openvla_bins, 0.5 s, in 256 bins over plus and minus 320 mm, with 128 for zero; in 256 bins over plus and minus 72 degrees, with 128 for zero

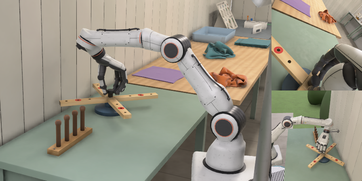R -119 -2 2134, -4 96 29, 82 -14 56, 30, tips 22 39 177, 30 92 178, 5 88 178, -18 84 172, -39 87 155. Camera 1548, 4 -95 -30

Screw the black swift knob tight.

128 128 128 132 53 105 70 128 127 128 128 129 128 128 131 128 128 132 128 128 133 128
